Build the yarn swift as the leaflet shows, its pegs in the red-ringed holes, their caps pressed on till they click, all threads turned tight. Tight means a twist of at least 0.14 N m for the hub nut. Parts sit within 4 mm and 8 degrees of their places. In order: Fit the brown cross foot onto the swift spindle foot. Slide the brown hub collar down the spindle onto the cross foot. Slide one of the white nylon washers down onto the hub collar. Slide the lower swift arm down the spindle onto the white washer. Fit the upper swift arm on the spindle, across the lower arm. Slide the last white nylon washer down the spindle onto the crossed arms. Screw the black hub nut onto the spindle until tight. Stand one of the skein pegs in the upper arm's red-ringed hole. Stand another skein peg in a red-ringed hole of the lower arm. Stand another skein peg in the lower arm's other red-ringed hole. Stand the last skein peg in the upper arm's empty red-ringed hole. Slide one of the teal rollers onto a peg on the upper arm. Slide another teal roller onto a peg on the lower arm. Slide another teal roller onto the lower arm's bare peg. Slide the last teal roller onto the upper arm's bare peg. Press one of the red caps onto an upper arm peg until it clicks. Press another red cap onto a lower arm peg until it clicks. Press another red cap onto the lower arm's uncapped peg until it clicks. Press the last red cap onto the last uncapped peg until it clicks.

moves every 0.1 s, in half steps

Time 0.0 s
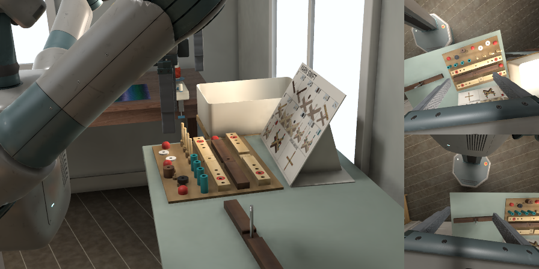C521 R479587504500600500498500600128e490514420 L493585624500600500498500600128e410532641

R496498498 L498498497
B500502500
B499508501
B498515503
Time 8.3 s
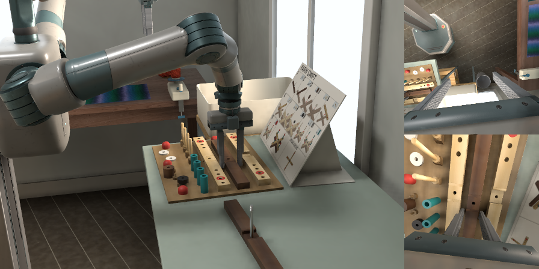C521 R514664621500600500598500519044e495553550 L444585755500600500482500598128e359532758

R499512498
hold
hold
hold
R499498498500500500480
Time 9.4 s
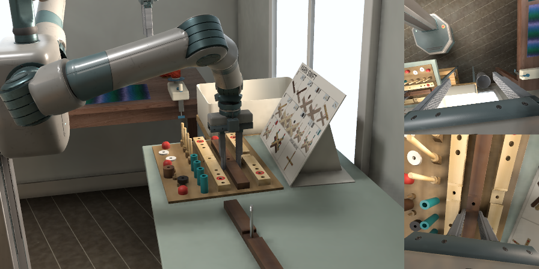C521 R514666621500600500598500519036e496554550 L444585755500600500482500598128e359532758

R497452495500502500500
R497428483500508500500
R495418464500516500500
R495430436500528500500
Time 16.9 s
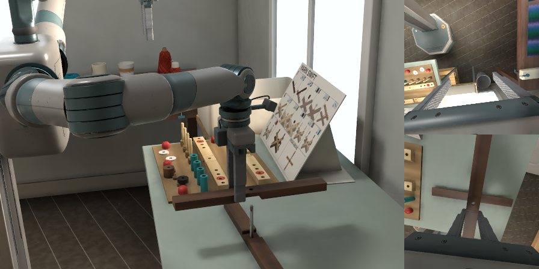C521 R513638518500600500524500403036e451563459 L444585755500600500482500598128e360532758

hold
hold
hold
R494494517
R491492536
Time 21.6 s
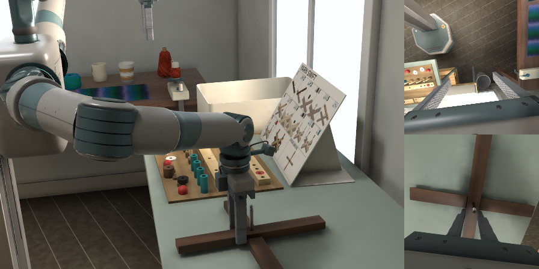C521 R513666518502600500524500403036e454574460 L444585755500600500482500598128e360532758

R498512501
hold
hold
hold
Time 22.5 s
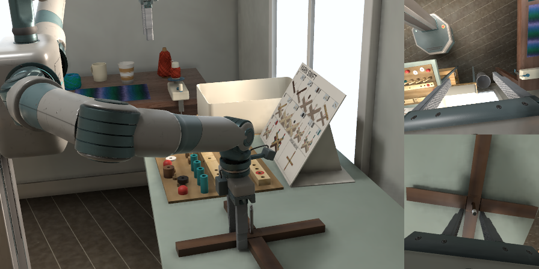C521 R513668518502600500524500403049e454575460 L444585755500600500482500598128e360532758

R497474502
R495452507
R486430524500494500500
R475420545500486500500
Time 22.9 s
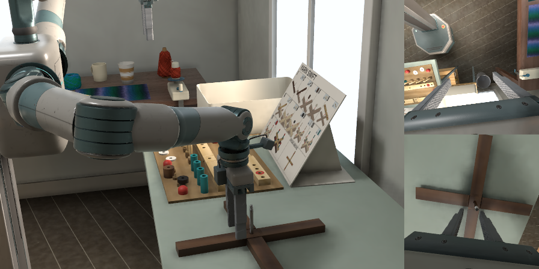C521 R512660520502600500525500403049e454573459 L444585755500600500482500598128e360532758

R464432569500472500500e516466516
R456452588500460500500
R449474599498452501500
R446486603498450501497
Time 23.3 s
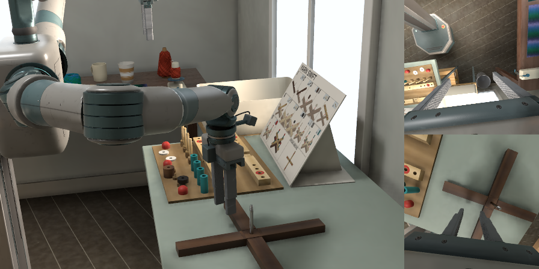C521 R505652534502600500545499411049e457568463 L444585755500600500482500598128e360532758

R446492606498448501500
R446492606500448500500e558478556
R447492607501448502500e562472568
R446492606501448502500
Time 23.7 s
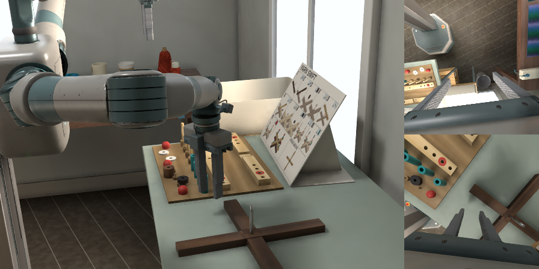C521 R497651551502600500569498428046e467565472 L444585755500600500482500598128e360532758

R446494606501450502500
R446494606501450502500
R446494606501450502500e564478590
R446492606501448502500
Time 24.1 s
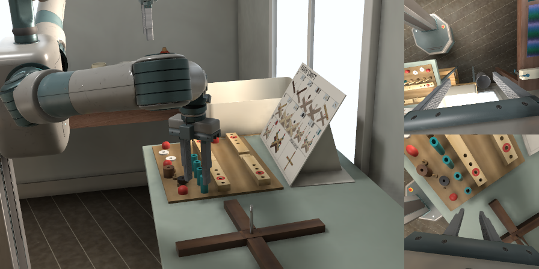C521 R488651568501600500587499450046e477561485 L444585755500600500482500598128e360532758

R444492607500448500500
R444492607500448500500
R444494607501448502500e554484617
R446494606501448502500
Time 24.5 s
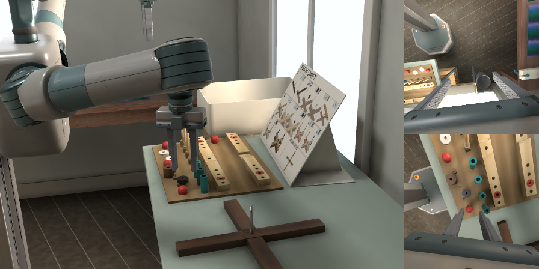C521 R480650586501600499597499478046e487558503 L444585755500600500482500598128e360532758

R447492605501448502500
R447492605501450502500
R447494605501450502500e531494625
R449500599501452502500e525498622
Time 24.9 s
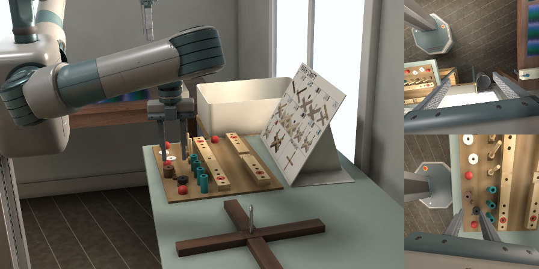C521 R472649603501600499600500506046e493556523 L444586755500600500482500598128e360532758

R459516577501464502500
R473530548
R485528522502490499500
R492516507502496499500
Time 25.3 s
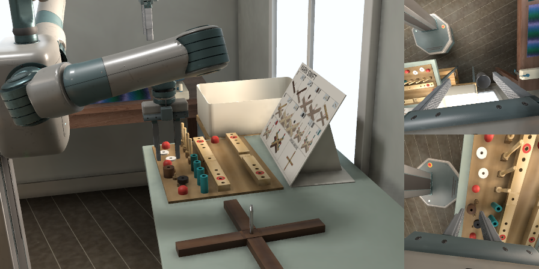C521 R467652611500600499598500518046e496558536 L444586755500600500482500598128e360532758

hold
hold
hold
R499500498
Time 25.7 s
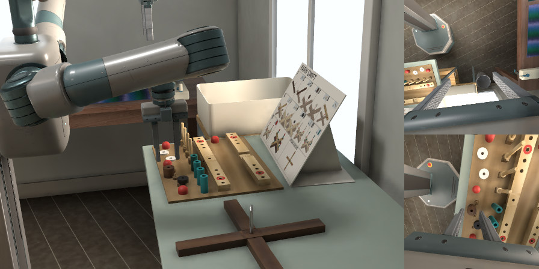C521 R467653612500600500598500519046e496558537 L444585755500600500482500598128e360532758

hold
hold
R500500496
hold
hold
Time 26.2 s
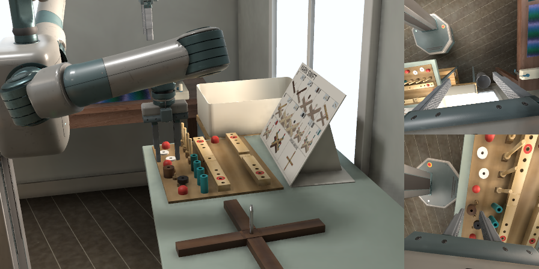C521 R467653611500600500598500519046e496558537 L444585755500600500482500598128e360532758

hold
R499508498
R499518498
R499530498
R499534498
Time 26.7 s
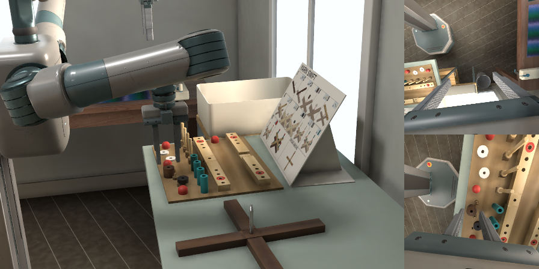C521 R467656611500600500598500519046e497560537 L444585755500600500482500598128e360532758

R498534497
R499532498
R499530498
R499528498
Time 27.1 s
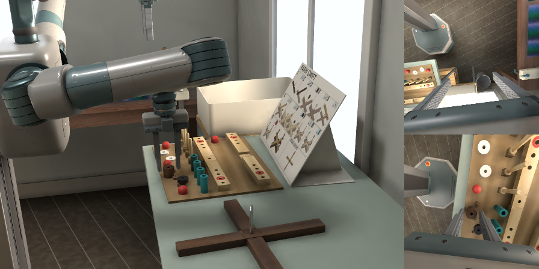C521 R467661611500600500598500519046e498565538 L444585755500600500482500598128e360532758

R498522497
hold
R499506498
hold
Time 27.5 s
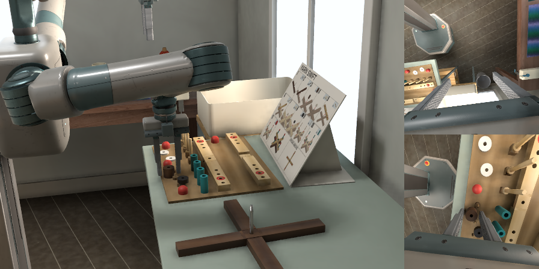C521 R467664611500600500598500519046e498567538 L444585755500600500482500598128e360532758

hold
R499498498500500500476
Re499494503
hold
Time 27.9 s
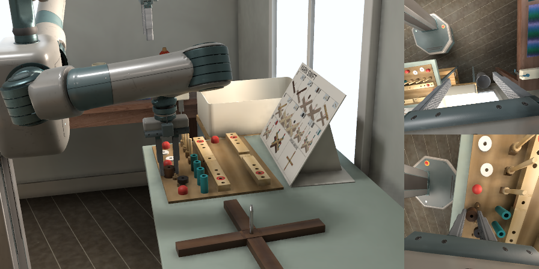C521 R467664611500600500598500519032e498567539 L444585755500600500482500598128e360532758

hold
hold
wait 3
R497498499
hold
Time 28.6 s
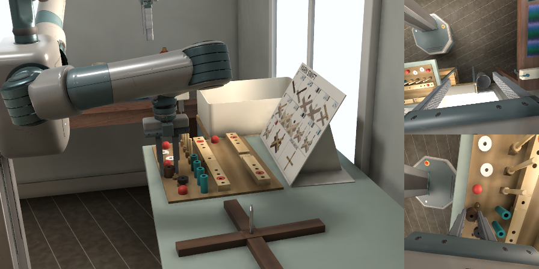C521 R467664611500600500598500519032e498566539 L444585755500600500482500598128e360532758

hold
R496476498
R499454494
R511430475
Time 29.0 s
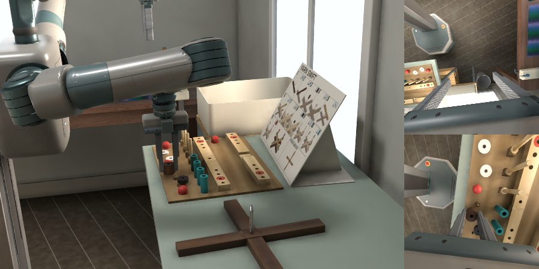C521 R467660611501600500598500519032e498564538 L444586755500600500482500598128e360532758

R525422451
R542432420e472456392
R556446398e464472370
R565458384e456482357
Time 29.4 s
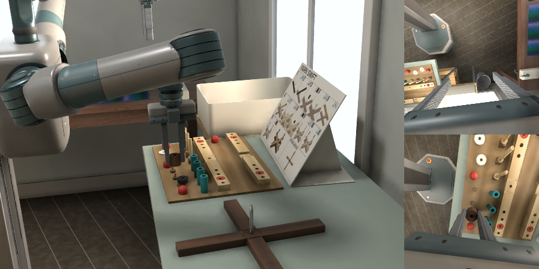C521 R474650599500600500598500519032e494557523 L444585755500600500482500598128e360532758

R568462378e448492354
R568464378e442496360
R567464376e437500368
R567464376e433504377
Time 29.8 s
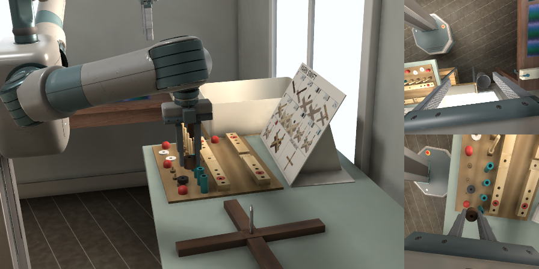C521 R486644579500600500598500519032e485556499 L444585755500600500482500598128e359532758

R567464376e432508387
R568464375e431512397
R568466375e432514407
R569466377e434512418
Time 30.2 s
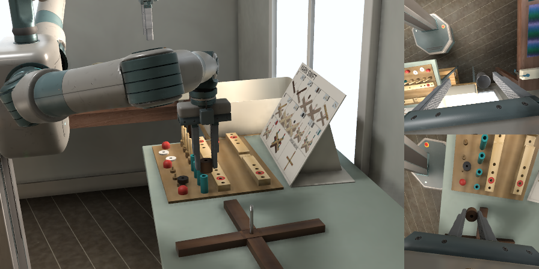C521 R496639562500600500598500519032e473558481 L444585755500600500482500598128e359532758

R568466378
R568464378
R568464378
R567464376
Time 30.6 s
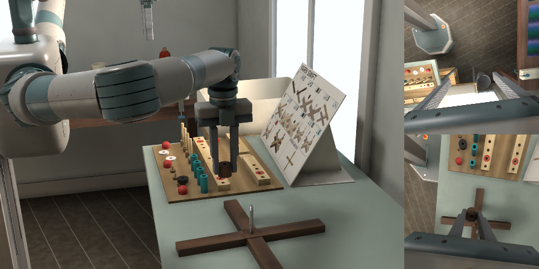C521 R508633540500600500598500519032e463561470 L444585755500600500482500598128e360532758

R567466376e460508463
R565468381
R560474391
R543498419
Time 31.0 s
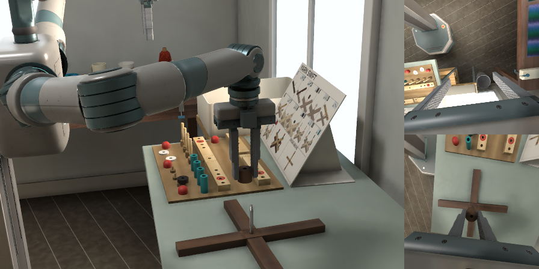C521 R519628521500600501598500519032e457562464 L444585755500600500482500598128e360532758

R528518449
R513522474
hold
R500504496
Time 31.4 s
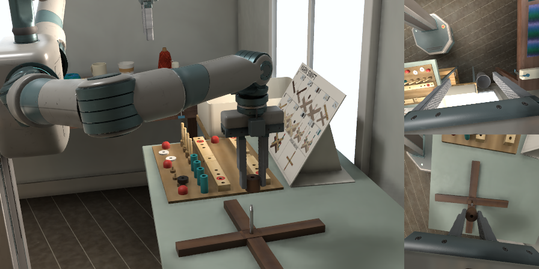C521 R522631517500600500598500519032e456564463 L444585755500600500482500598128e360532758

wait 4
R498498501
hold
R498498504
hold
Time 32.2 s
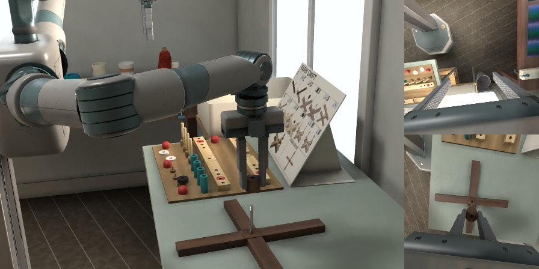C521 R522631517500600500598500519032e456564463 L444585755500600500482500598128e360532758

R498498501
hold
hold
R496510505
R494524510
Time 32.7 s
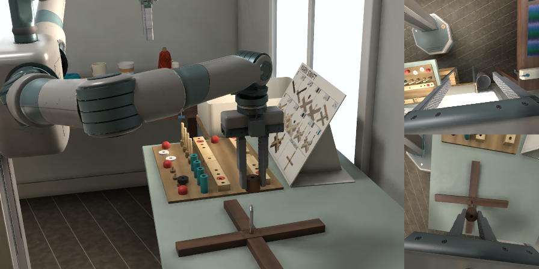C521 R522632517500600500598500519032e456564463 L444585755500600500482500598128e360532758

R494534513
R495536512
R496532509
R497530506
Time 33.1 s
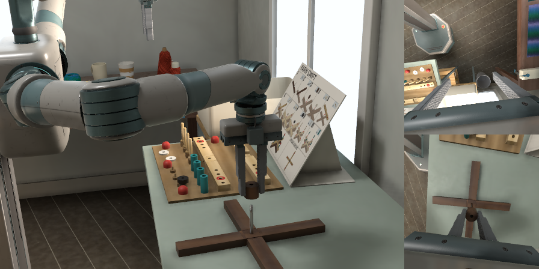C521 R521637519500600499598500519032e457566463 L444585755500600500482500598128e360532758

R498524504
R498520501
R500516500
R497514499e505500504
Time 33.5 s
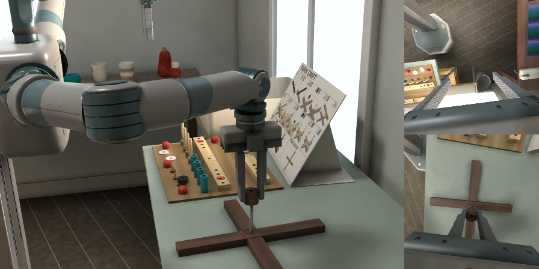C521 R521641520500600500598500519032e458568463 L444585755500600500482500598128e360532758

R497514499e505500504
R497514499e505500504
R497516499
R499518498
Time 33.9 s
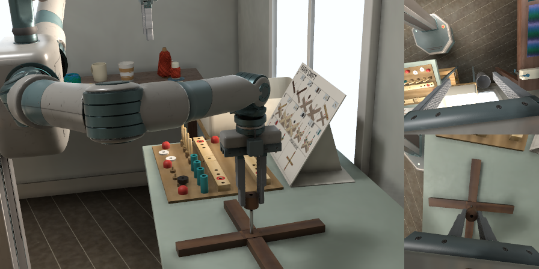C521 R521644520500600500598500519032e458568463 L444585755500600500482500598128e360532758

R500516500
R497516499
R497510499
hold
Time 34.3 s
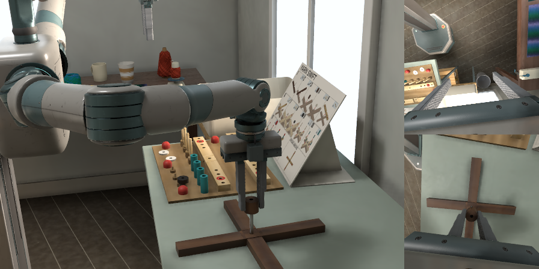C521 R521647520500600500598500519032e458569463 L444585755500600500482500598128e360532758

hold
hold
R500506500
R500514500
R499530498
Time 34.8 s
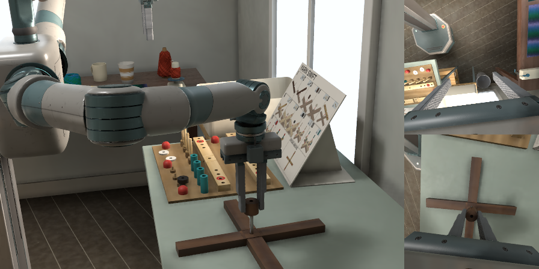C521 R521648520500600500598500519032e458569463 L444585755500600500482500598128e360532758

R497542499
R497552499
R497554499
R497548499
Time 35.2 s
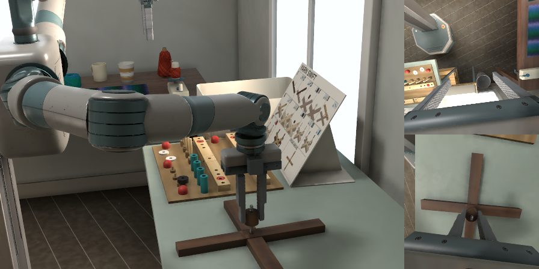C521 R521654520500600500598500519032e459572464 L444585755500600500482500598128e360532758

R497538499
R498524501
R498514501
hold
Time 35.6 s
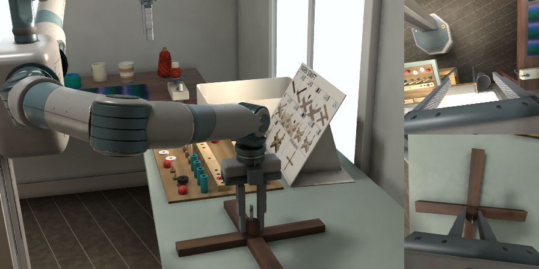C521 R521661520500600500598500519032e460574464 L444585755500600500482500598128e360532758

hold
R499500498
hold
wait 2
R497498499500500500515
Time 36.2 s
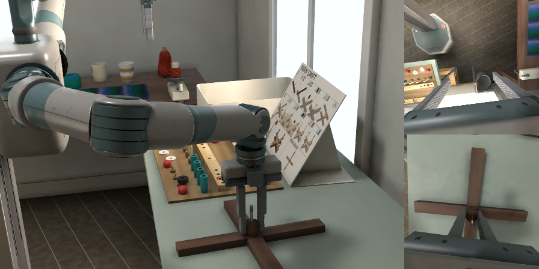C521 R521661520500600500598500519032e460574464 L444585755500600500482500598128e360532758

hold
hold
hold
R498496501
R497478502e502486503
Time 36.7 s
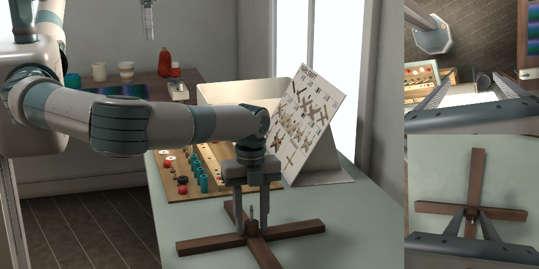C521 R521661520500600500598500519047e460574464 L444585755500600500482500598128e360532758

R495456507
R486434531
R472426560
R459438593
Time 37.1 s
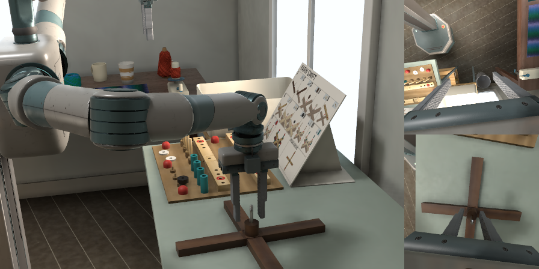C521 R519653524501600500598500519047e460570465 L444585755500600500482500598128e360532758

R448456613e540468541
R443470625e548464551
R441476629
R440478632
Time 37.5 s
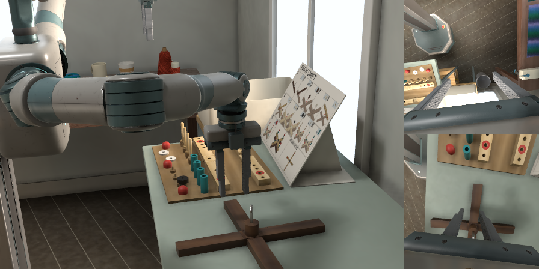C521 R511647543501600499598500519047e467565472 L444585755500600500482500598128e360532758

R440478632
R440478632e564468586
R440480632e563466593
R440478632e561464601
